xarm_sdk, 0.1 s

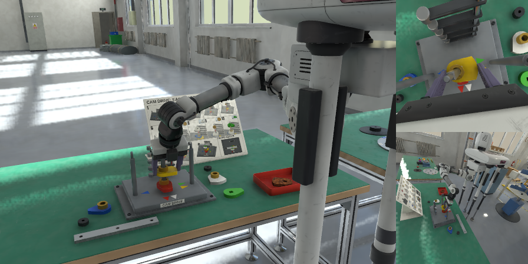R 675 179 925, 39 -8 -92, -19 -98 0, 71. Base. Camera -263 643 1383, 81 -51 -30, -54 -84 -2
arm.set_servo_cartesian([674.6, 178.6, 925.2, 179.9, -23.6, -10.7])
arm.set_gripper_position(549)
base.move(0.0, 0.0, 0.0)

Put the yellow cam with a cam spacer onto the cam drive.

arm.set_servo_cartesian([674.6, 178.8, 906.7, 179.9, -23.7, -10.7])
arm.set_gripper_position(426)
base.move(-0.2, -0.1, 0.0)
